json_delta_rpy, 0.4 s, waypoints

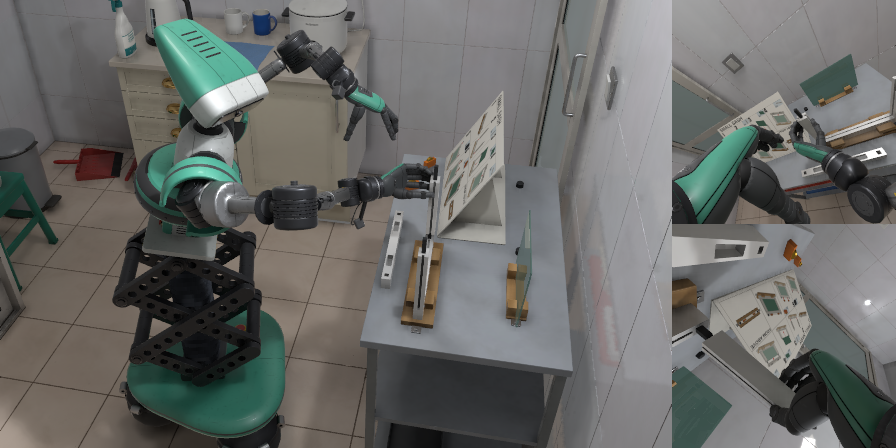R 652 -100 986, 94 -35 0, 34 93 -11, 26, tips 15 24 124, 21 66 125, 4 65 126, -13 63 122, -28 63 109. L 495 -49 1128, 0 0 -100, -100 0 0, 96, tips 15 12 123, 21 -106 124, 4 -106 125, -13 -107 122, -28 -104 102. Base. Camera 312 -1586 2049, 5 79 -61, 100 -7 -1

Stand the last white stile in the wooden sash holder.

{"right": {"position": {"x": -1.0, "y": 0.1, "z": -10.4}, "grip": 0.12, "thumb": {"thumb_x": 0.3, "thumb_y": 23.1, "thumb_z": -7.0}, "index": {"index_x": -0.5, "index_y": -13.3, "index_z": -4.0}, "middle": {"middle_x": 0.5, "middle_y": -5.2, "middle_z": -1.5}, "ring": {"ring_x": 0.3, "ring_y": -4.6, "ring_z": -1.7}}, "left": {"position": {"x": -0.2, "y": 0.1, "z": 0.0}}}
